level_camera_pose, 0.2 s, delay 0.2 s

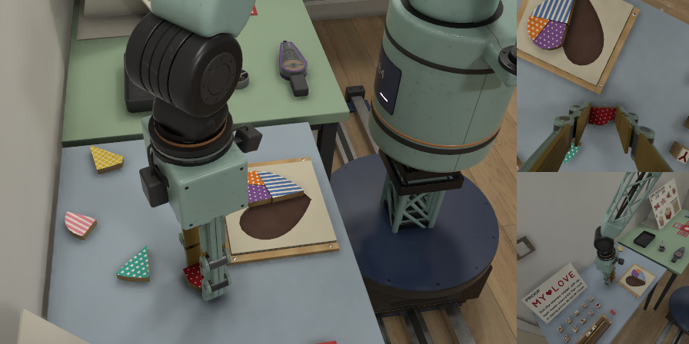R -69 680 486, 0 100 0, 45 0 -89, 48. Base. Camera 1511, 0 71 70, 100 -1 0
R483670372500600500545500411048 B500500500

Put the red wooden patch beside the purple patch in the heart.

R484664374500600500530500405042
